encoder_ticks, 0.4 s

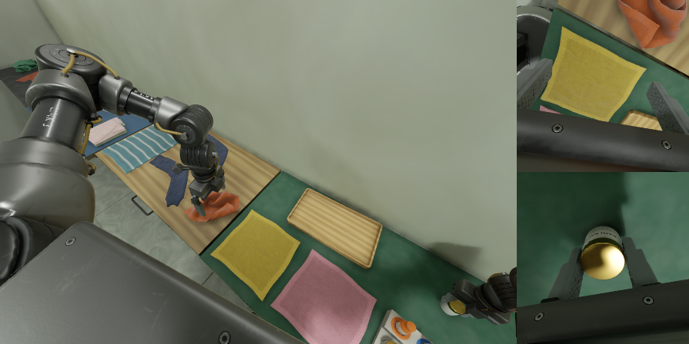R joints 65 48 -114 61 -45 5 -51, 486 -516 33, 0 0 -100, -35 -93 0, 44. L joints 102 49 -124 127 -66 -8 74, 400 330 260, 0 0 -100, 100 0 0, 110. Torso joints 922. Base. Head 25 48. Camera 122 33 816, 61 28 -75, 42 -91 0
2793,2592,747,2739,1541,2099,1472,44,3206,2609,641,3492,1301,1955,2885,110,922,0,0,2048,2328,2596

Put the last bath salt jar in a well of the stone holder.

2803,2601,748,2757,1532,2093,1475,40,3206,2609,641,3492,1301,1955,2885,110,922,0,0,2048,2328,2596
